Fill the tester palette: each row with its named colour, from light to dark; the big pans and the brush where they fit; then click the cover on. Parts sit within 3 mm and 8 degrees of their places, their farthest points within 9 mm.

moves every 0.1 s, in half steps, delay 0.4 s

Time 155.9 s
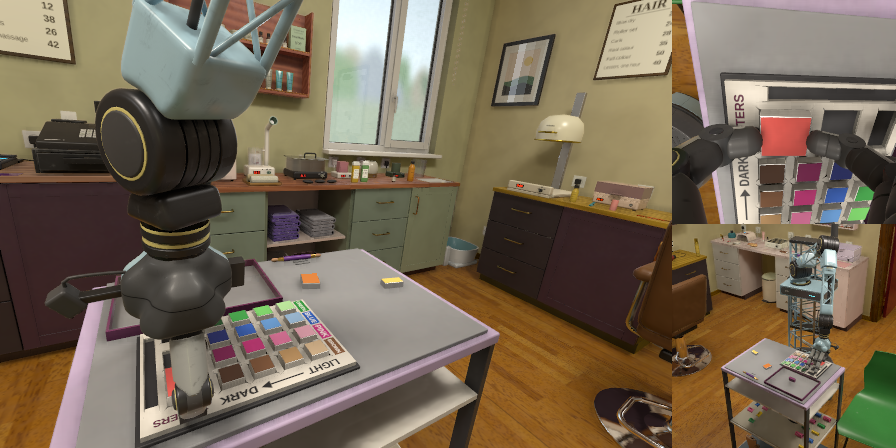C517 R460574328494599510450488586038t500469658i530611667m500530660r470611667e529417284

hold
hold
R501500502i500501499r500501499
hold
hold
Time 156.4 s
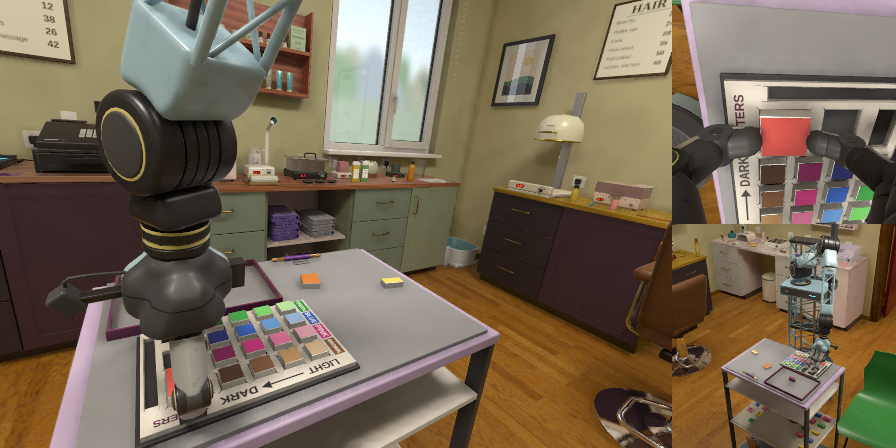C517 R461574328494599510451488586038t500469657i530614666m500530660r470614665e528417284

R502500499
hold
Rt500501500m500498500
R500500500m500499500
Rt500499500m500501500
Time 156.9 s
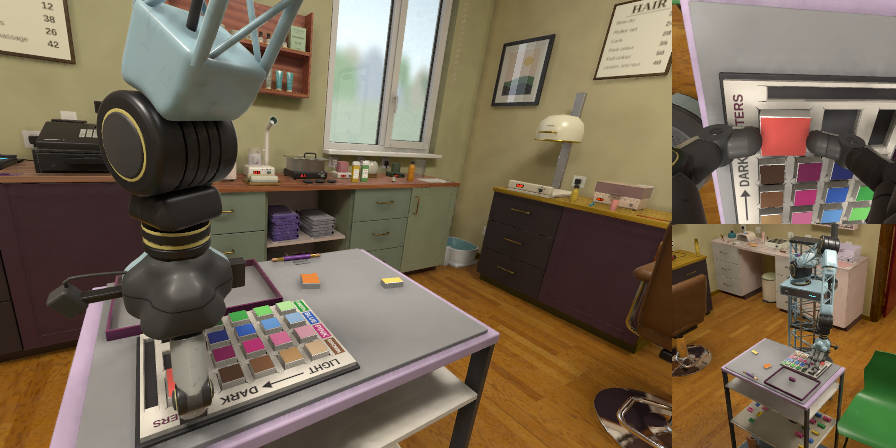C517 R461575328494599510451488586038t500469657i530615665m500530660r470615665e528417284

hold
Rt500498500m500502500
Rt500496500i500505497m500503500r500505497
Ri500507495r500507495
Ri500507494r500507494
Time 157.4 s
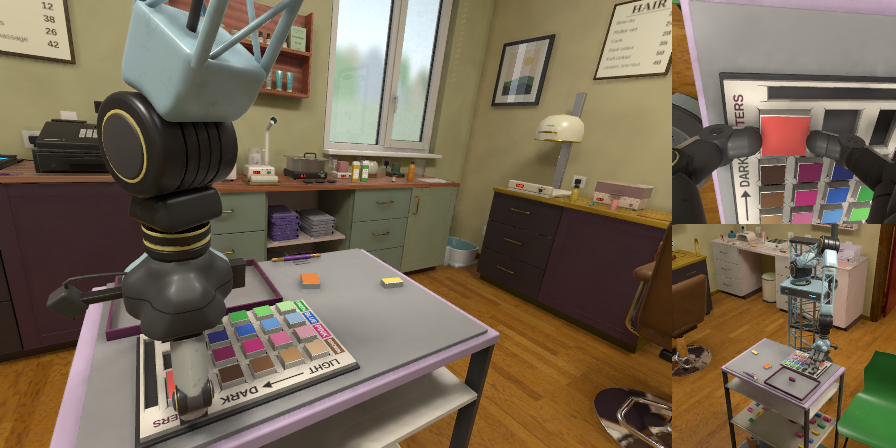C517 R461575328494599510451488586038t500469657i530615665m500530660r470615665e528417284

Ri500504496r500504496
Ri500505496r500505496
R501496502i500503497r500503497
R502484505i500503497r500505496
R506472513i500505496
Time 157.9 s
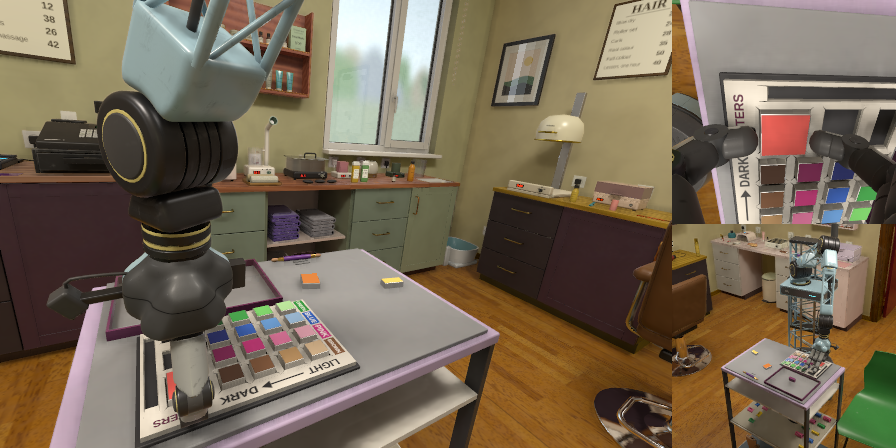C517 R461575328494599510451488586045t500465657i530620661m500533660r470620661e528417284

R518472540500504500500i500505496
R531478570498506501500
R540488591497510499500i500504496
R544494599497512499500i500502498
R544500601497512499500
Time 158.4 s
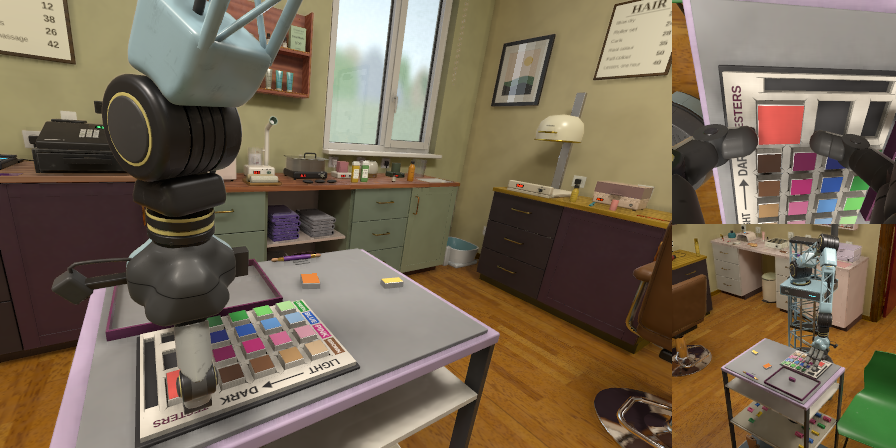C517 R462571330494599510451488586045t500465657i530620661m500533660r470624657e530415285

R545500602496510500500
R548500603497512499500
R545500602497512499500
R544500601497512499500
R548500603497512499500
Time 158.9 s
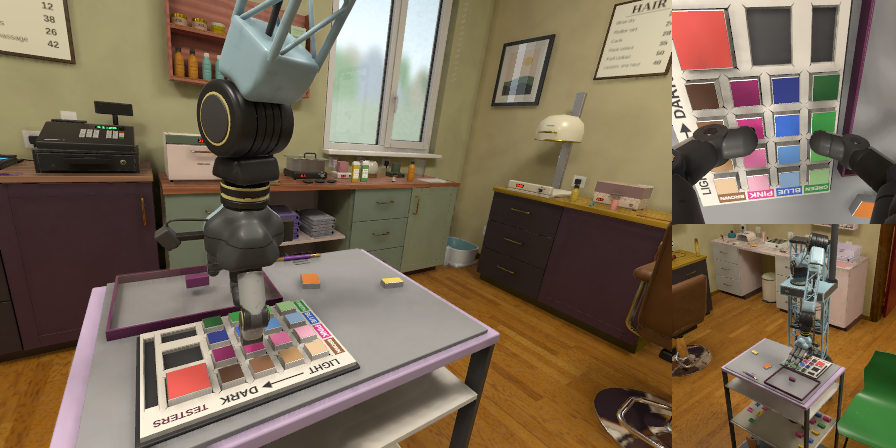C517 R473569358496600508460491591045t500465657i530625657m500533660r470625657e535413304

R546500604497512499500
R544502599497510499500
R539504588497510499500
R534504572497512499500e506522539
R522506549500510500500e502518523
